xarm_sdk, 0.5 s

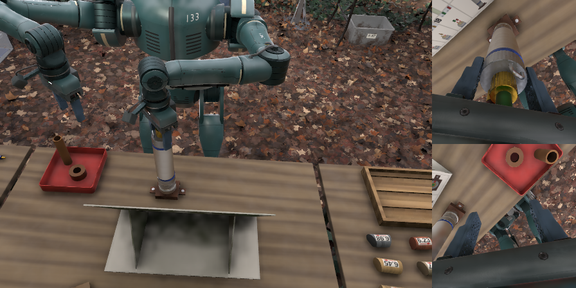R 398 -254 1045, 0 1 -100, -61 -79 -1, 67. L 455 -6 1007, -1 0 -100, -78 -62 0, 53. Base. Camera 1058 124 1633, -69 2 -73, -1 100 4
right.set_servo_cartesian([398.0, -254.4, 1044.8, -179.6, 0.2, -37.8])
right.set_gripper_position(515)
left.set_servo_cartesian([455.0, -6.3, 1006.9, 179.8, 0.3, -51.7])
left.set_gripper_position(412)
base.move(0.0, 0.0, 0.0)

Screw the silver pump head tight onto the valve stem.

right.set_servo_cartesian([398.0, -254.1, 1045.0, -179.5, 0.2, -37.8])
left.set_servo_cartesian([454.1, -6.0, 1006.0, 179.8, 0.4, -59.4])
left.set_gripper_position(336)
